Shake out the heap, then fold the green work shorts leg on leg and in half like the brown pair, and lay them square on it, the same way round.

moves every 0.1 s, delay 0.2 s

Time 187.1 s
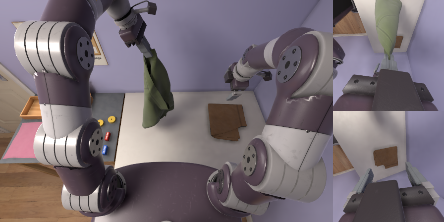C558 R568636367501595531500469595094e554540293 L485601378540592501525488596003e456544308 E500558

L499499500507518500500
L499498500507517500500
L498498499507517500500
L498498499507517501500
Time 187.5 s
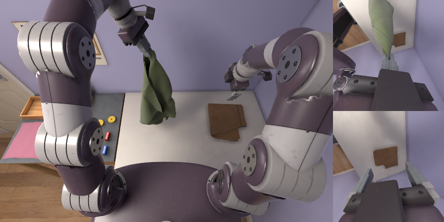C558 R568636367501595531500469595094e554540293 L484601378540592500549478584003e456545309 E500558

L498499500508517501500
L499499500508518500500
L499498500507518500500
L498498500507517501500
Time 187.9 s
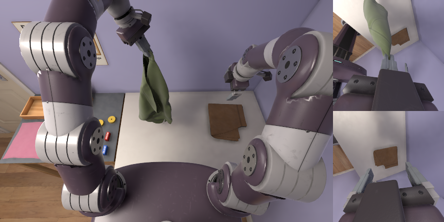C558 R568636367501595531500469595094e554540293 L484601379539592500570470565003e456545310 E500558

L498499500507517501500
L498499499508517500500
L499499499507517500500
L499498499506514501500
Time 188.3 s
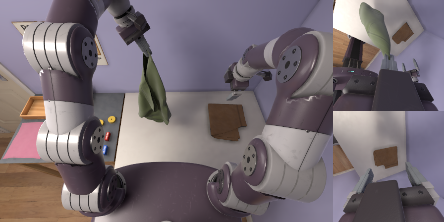C558 R568636367501595531500469595094e554540293 L483601379538592500584465541003e456546310 E500558

L499498500504510501500
L499498499502505500500
hold
L499498498501500500500
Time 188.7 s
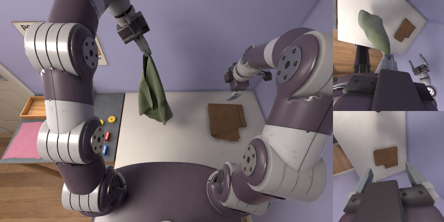C558 R568636367501595531500469595094e554540293 L483601380537593499590464526003e456546311 E500558

L499499498
hold
hold
hold
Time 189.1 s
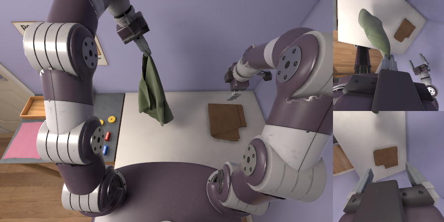C558 R568636367501595531500469595094e554540293 L483601380537593500590464525003e456546311 E500558

hold
hold
hold
hold
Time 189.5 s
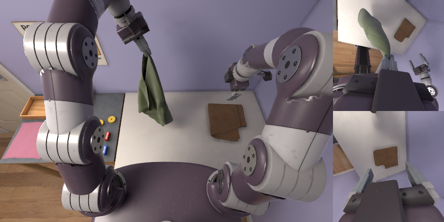C558 R568636367501595531500469595094e554540293 L483601380537593500590464525003e456546311 E500558

hold
hold
hold
hold
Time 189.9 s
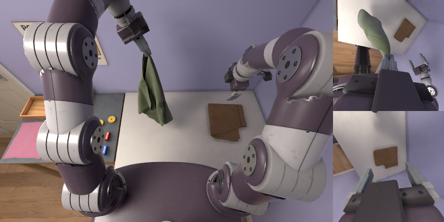C558 R568636367501595531500469595094e554540293 L483601380537593500590464525003e456546311 E500558

hold
hold
hold
hold
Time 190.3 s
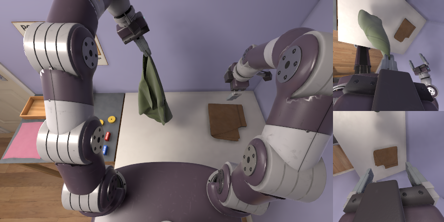C558 R568636367501595531500469595094e554540293 L483601380537593500590464525003e456546311 E500558

hold
hold
hold
hold
